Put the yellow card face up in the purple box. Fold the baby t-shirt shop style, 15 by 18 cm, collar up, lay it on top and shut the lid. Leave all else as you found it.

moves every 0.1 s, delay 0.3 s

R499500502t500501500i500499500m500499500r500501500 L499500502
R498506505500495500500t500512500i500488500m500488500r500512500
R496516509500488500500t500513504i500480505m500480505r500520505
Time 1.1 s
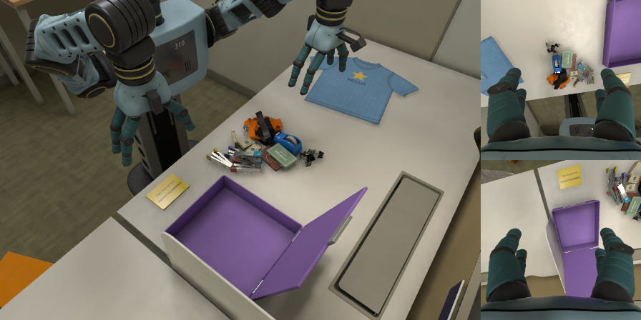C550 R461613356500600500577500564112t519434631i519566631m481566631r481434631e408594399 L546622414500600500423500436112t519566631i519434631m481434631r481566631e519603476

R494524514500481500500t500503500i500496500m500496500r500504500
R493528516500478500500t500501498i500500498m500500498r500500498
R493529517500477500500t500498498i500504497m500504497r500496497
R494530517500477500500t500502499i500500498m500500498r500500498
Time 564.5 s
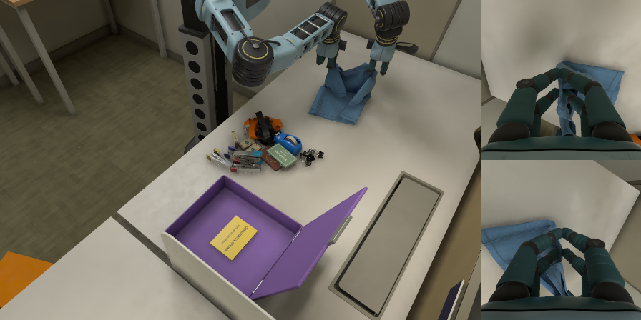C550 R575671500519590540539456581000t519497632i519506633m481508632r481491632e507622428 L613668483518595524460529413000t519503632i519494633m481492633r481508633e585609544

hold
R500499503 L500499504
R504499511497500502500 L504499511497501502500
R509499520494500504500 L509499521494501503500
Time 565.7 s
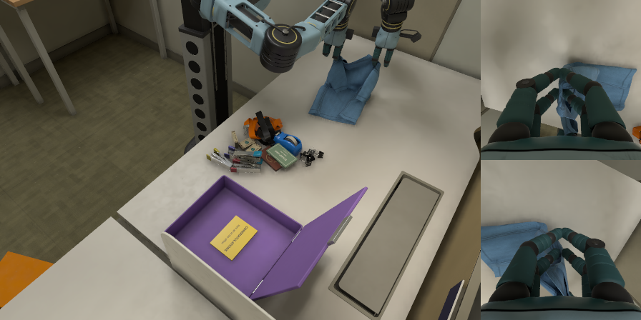C550 R582672513511596526542472586000t519497632i519506633m481508632r481491632e525621440 L620670498511599509456513411000t519503632i519494633m481492633r481508633e599610566

R514522531489497506500 L515526534491500505500
R513521528489497506500 L514525531491501504500
R508515520 L509517522
L504508512497500501500
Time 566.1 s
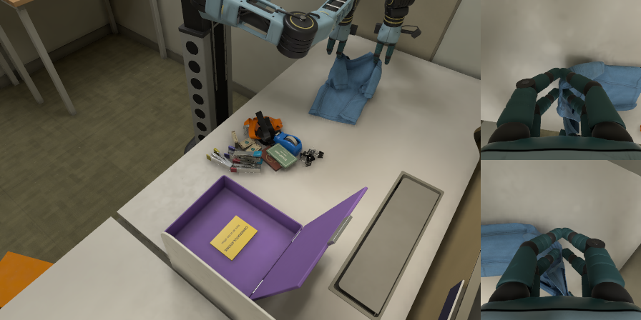C550 R588678525504599514541485590000t519497632i519506633m481508632r481491632e537620455 L626676510505600498455500411000t519503632i519494633m481492633r481508633e603614583

R500502502
hold
hold
hold
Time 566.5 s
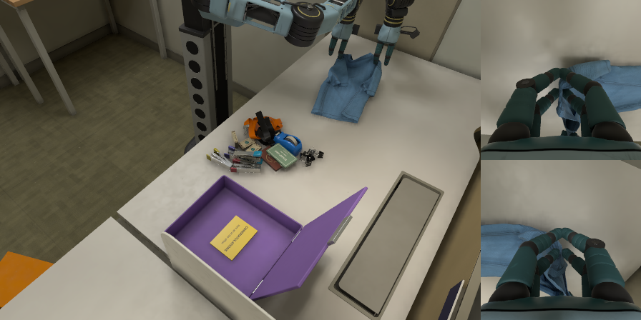C550 R591683531499600506539495592000t519497632i519506633m481508632r481491632e542621468 L630682517502600491455493411000t519503632i519494633m481492633r481508633e603617593

hold
hold
hold
hold
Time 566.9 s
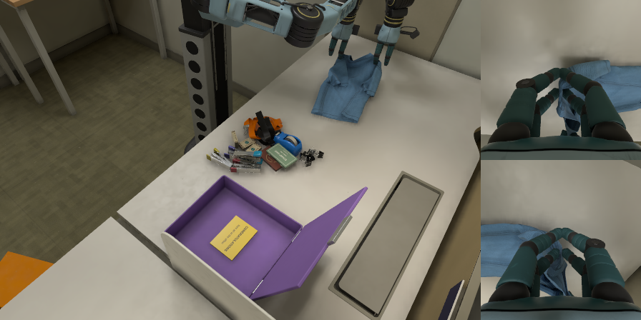C550 R591683531499600506539494592000t519497632i519506633m481508632r481491632e542621469 L629682517502600491455493411000t519503632i519494633m481492633r481508633e603617594

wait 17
R501506505497498502500 L501507505498500501500
R504513509495497503500 L503515510497500502500
R506518514493496505500 L505521515495501503500
R506519514493496504500 L505522516495501502500
R505518512495497503500 L504520513
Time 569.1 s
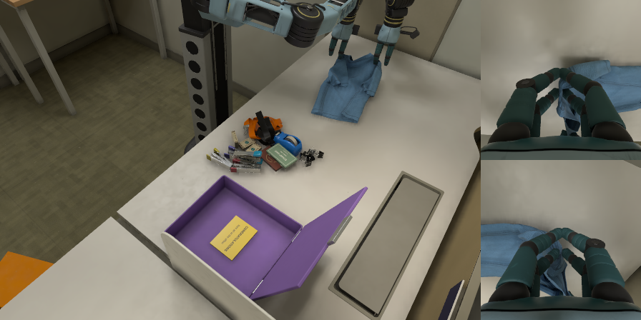C550 R591683531499600506539495592000t519497632i519506633m481508632r481491632e543621469 L630682517502600491455492411000t519503632i519494633m481492633r481508633e603617594

R503517509498498501500 L502518509498500501500
R502516506 L501516507
R502515505i500468479m500470481 L501516506t500480488i500531480m500532479r500468479
R501510504t500512492i500478486m500479487r500521487 L501511505t500489492i500521486m500522486r500478486
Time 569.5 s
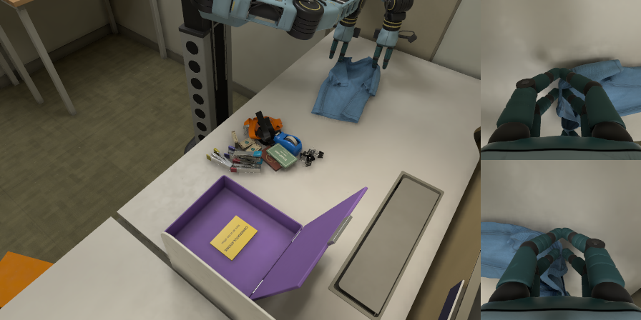C550 R593690536493600498535504594000t519497632i519506633m481508632r481491632e545623482 L632690522499599485454486412000t519503632i519494633m481492633r481508633e602621599

R500505503t500494498i500499495m500499496r500502496 Lt500506498i500500496m500501495r500498495
Rt500482500i500515499m500513499r500488499 L499501502t500518499i500485498m500486498r500513498
R499500500t500482500i500517499m500516499r500485499 L499499502t500518500i500483500m500484499r500516499
R499499500i500515501m500515501r500485501 Lt500513501m500484500r500516500
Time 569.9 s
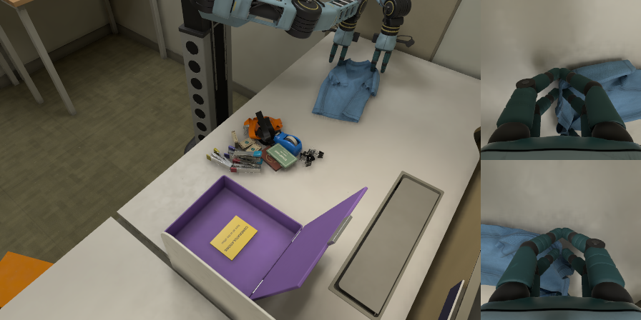C550 R595695538492600498534505594000t519497632i519507633m481508632r481491632e544625487 L632695524498599485455485412000t519504631i519494632m481493633r481508633e602623600

Rt500497500i500505500m500505500r500495500 L500499502t500504501i500494501m500494501r500507501
R499499501t500495500i500506500m500505500r500495500 Lt500504500i500494500m500495500r500505500
R500499501t500496500 L500498502
R500499502m500503500 L500498502t500503500
